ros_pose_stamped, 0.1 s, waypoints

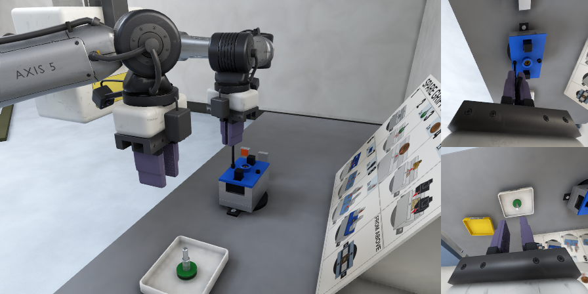R 463 -367 185, 0 0 -100, -1 100 0, 22. L 474 -119 145, 0 0 -100, 96 -29 0, 5. Base. Camera 701 -684 390, -38 83 -40, 91 41 -2
right_pose: {position: {x: 0.4626, y: -0.3668, z: 0.1847}, orientation: {x: 0.005, y: -1.000, z: 0.002, w: 0.001}}
right_gripper: {position: 0.0224}
left_pose: {position: {x: 0.4738, y: -0.1186, z: 0.1449}, orientation: {x: -0.803, y: -0.595, z: -0.002, w: 0.001}}
left_gripper: {position: 0.0046}
base: {forward: 0.0000, left: 0.0000, turn_left: 0.000}

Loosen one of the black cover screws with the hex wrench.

right_pose: {position: {x: 0.4621, y: -0.3660, z: 0.1843}, orientation: {x: 0.008, y: -1.000, z: 0.001, w: 0.004}}
left_pose: {position: {x: 0.4749, y: -0.1179, z: 0.1429}, orientation: {x: -0.544, y: -0.839, z: -0.002, w: 0.001}}
left_gripper: {position: 0.0000}
base: {forward: -0.0004, left: 0.0001, turn_left: 0.000}
